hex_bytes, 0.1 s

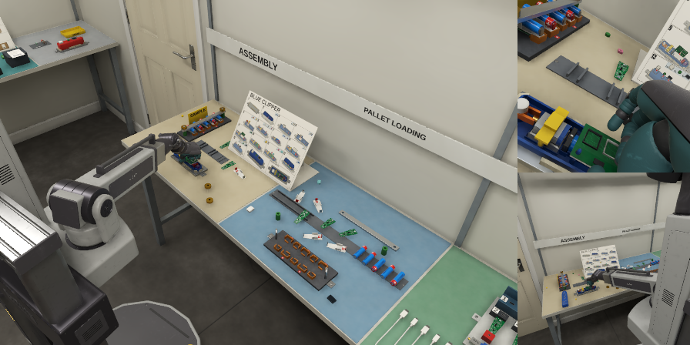R -325 1207 1526, -13 98 18, 74 -3 67, 21, tips 16 20 106, 16 75 106, 7 36 87, -9 31 79, -18 32 70. Base. Camera 2065, -1 65 76, 100 1 0

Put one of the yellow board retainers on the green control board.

86A7BD7BE7D97E38F2E8080282D7F78037D97F4800800800800800800800800800800800800
